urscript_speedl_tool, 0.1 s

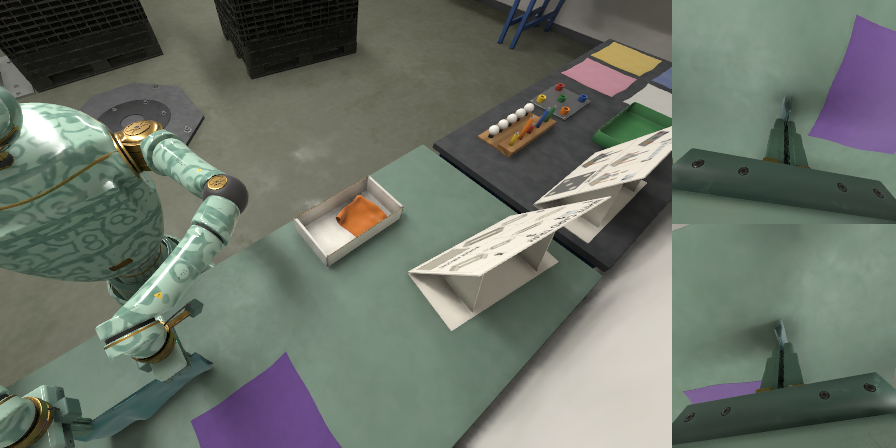R -480 704 10, 2 100 -2, -60 3 80, 3. L -319 704 131, 2 100 -2, 61 -3 -79, 3. Base. Camera 818, 0 82 57, 100 0 0

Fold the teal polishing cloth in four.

speedl(in_tool([0.005, 0.053, 0.041, 0.13, -0.05, 0.01]), a=5) # right
rq_move(250) # right
speedl(in_tool([-0.001, -0.058, 0.051, -0.18, 0.01, 0.01]), a=5) # left
rq_move(254) # left
set_base([0.000, 0.000, 0.00])
